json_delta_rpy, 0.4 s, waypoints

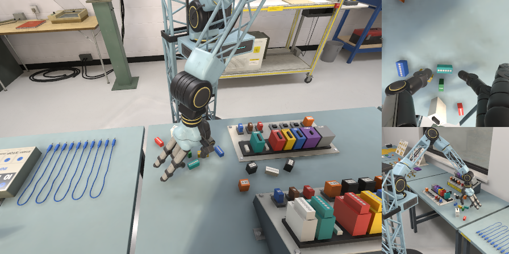R 583 -336 47, -1 -1 -100, 5 -100 1, 62, tips 0 -44 176, 30 121 160, 0 41 178, -30 122 159. Camera 964 -509 585, -67 30 -68, 44 90 -3

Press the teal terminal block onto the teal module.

{"arm": {"position": {"x": 0.5, "y": 0.6, "z": -15.5}, "grip": 0.19, "thumb": {"thumb_x": 0.0, "thumb_y": 16.4, "thumb_z": -3.0}, "index": {"index_x": 0.0, "index_y": 0.9, "index_z": -0.9}, "middle": {"middle_x": 0.0, "middle_y": -23.6, "middle_z": -5.0}, "ring": {"ring_x": 0.0, "ring_y": -1.1, "ring_z": 0.1}}}
